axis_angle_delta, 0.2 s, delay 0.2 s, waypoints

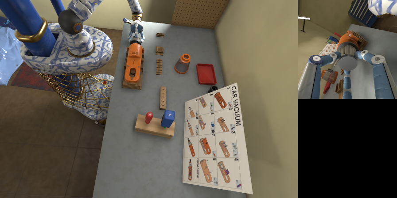R 374 126 846, 6 -100 -4, 1 4 -100, 38, tips 0 -27 146, 25 14 146, -22 12 146. Base. Camera 436 -658 1582, 5 44 -90, 100 5 8

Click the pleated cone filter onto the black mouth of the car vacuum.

position: 0.1 -0.2 -0.3; rotation: 0.81 0.24 0.53 0.5; gripper: 2.5; thumb: 0.1 2.1 -1.0; index: -2.5 -1.9 -1.6; middle: 1.9 -1.1 -0.9
base: 0.0 0.0 0.0
